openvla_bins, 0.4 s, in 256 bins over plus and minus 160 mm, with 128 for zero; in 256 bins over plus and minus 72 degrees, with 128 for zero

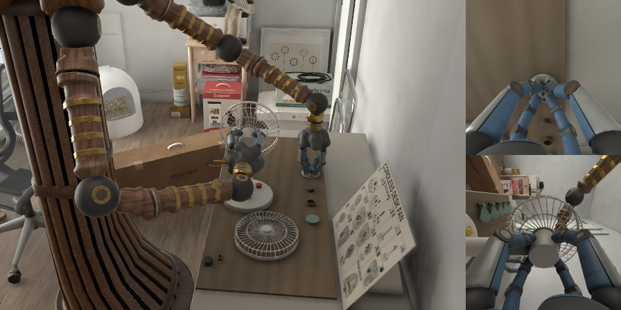R 49 -47 1682, 10 -51 85, 70 -57 -43, 50, tips 0 -33 178, 35 1 178, -1 36 177, -35 0 178. L 317 47 1979, 1 86 52, 84 -29 46, 17, tips 0 17 179, 17 0 179, -1 -20 179, -20 0 179. Base. Camera 1886, 0 -86 -52

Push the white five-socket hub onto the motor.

128 128 128 128 128 128 46 128 128 128 128 128 128 128 128 128 128 128 128 127 123 125 128 128 128 0 128 119 122 116 127 120 129 140 119 140 128 119 128 128 128
